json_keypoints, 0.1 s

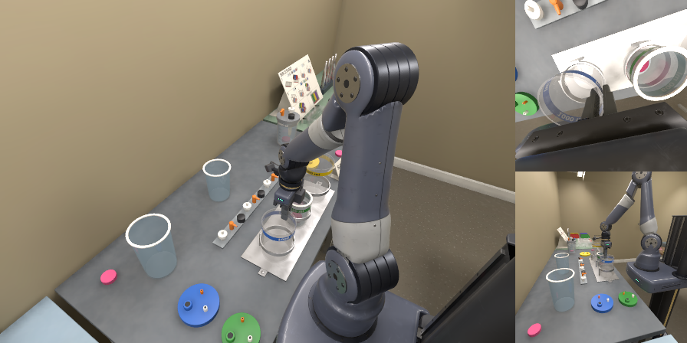R 301 -177 989, 0 4 -100, 1 -100 -4, 10. Base. Camera 90 377 1636, 39 -67 -63, -86 -51 2
{"arm": {"points": [301.2, -182.1, 1109.3, 301.0, -162.6, 989.9, 301.2, -192.4, 988.8]}, "base": [0.0, 0.0, 0.000]}

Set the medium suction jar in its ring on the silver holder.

{"arm": {"points": [301.0, -182.0, 1108.7, 300.8, -157.6, 989.6, 301.1, -197.0, 988.0]}, "base": [0.0, 0.3, 0.000]}
